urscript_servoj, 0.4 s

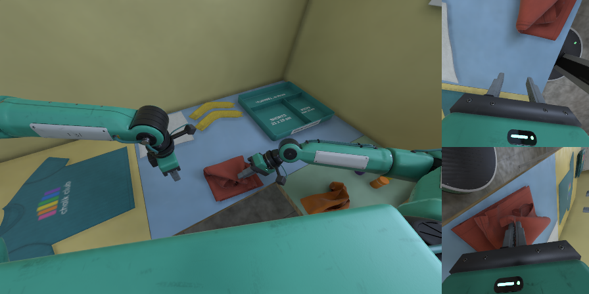R joints 54 65 -82 128 94 -40 45, 390 -133 38, -3 74 -68, -2 67 74, 3. L joints 99 38 -101 133 -89 81 23, 391 112 143, 0 0 -100, -95 -32 0, 50. Torso joints 562. Base. Head -8 52. Camera 129 -11 585, 61 -8 -79, -14 -99 0
servoj([0.9369, 1.1398, -1.4308, 2.2398, 1.6486, -0.7056, 0.7844]) # right
rq_move(247) # right
servoj([1.7254, 0.6597, -1.7635, 2.3185, -1.5526, 1.4133, 0.4057]) # left
rq_move(139) # left
set_torso([0.562])
set_base([0.000, 0.000, 0.0000])
set_head([-0.1381, 0.9068])

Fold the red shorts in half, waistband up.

servoj([0.9477, 1.1364, -1.4202, 2.2325, 1.6778, -0.7272, 0.7646]) # right
rq_move(241) # right
set_base([0.000, 0.000, -0.0001])
